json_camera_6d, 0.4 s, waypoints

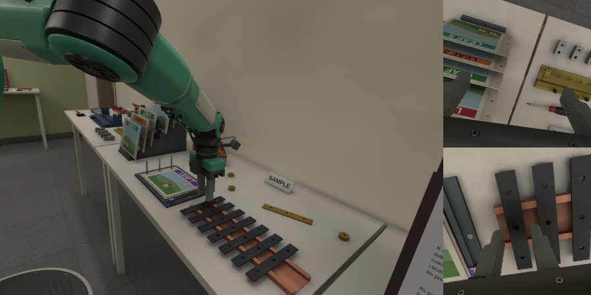R -48 136 686, -5 95 31, 62 27 -74, 32. L -484 -343 1058, -6 95 31, -71 -26 66, 110. Base. Camera 395, 6 -95 -31
{"right": {"position": [-0.048, 0.136, 0.686], "rotation": [0.783, -0.155, 0.602, 0.620, 0.275, -0.735], "gripper": 0.032}, "left": {"position": [-0.484, -0.343, 1.058], "rotation": [-0.705, 0.179, -0.686, -0.707, -0.260, 0.658], "gripper": 0.110}, "base": [0.000, 0.000, 0.000]}

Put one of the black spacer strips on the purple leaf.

{"right": {"position": [-0.051, 0.161, 0.694], "rotation": [0.777, -0.153, 0.610, 0.627, 0.274, -0.729], "gripper": 0.032}, "left": {"position": [-0.484, -0.343, 1.058], "rotation": [-0.705, 0.179, -0.686, -0.707, -0.260, 0.658], "gripper": 0.110}, "base": [0.000, 0.000, 0.000]}
